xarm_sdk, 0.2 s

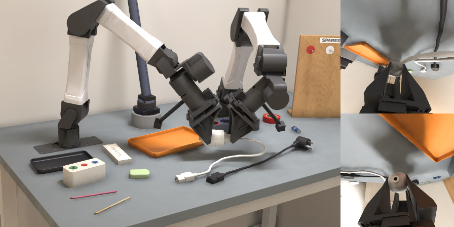R 328 6 839, 35 54 -76, -84 54 0, 43. L 368 71 844, -38 -57 -73, 88 -46 -10, 29. Camera 1438 -845 1347, -80 52 -30, 54 84 4
right.set_servo_cartesian([327.9, 6.4, 838.8, 179.7, 40.1, -122.9])
right.set_gripper_position(492)
left.set_servo_cartesian([368.4, 71.5, 843.6, -172.3, 42.2, 67.8])
left.set_gripper_position(334)

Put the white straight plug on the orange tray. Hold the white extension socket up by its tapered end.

right.set_servo_cartesian([327.6, 8.4, 855.3, 179.8, 40.1, -118.6])
right.set_gripper_position(440)
left.set_servo_cartesian([363.8, 76.8, 860.0, -172.6, 42.0, 69.8])
left.set_gripper_position(278)
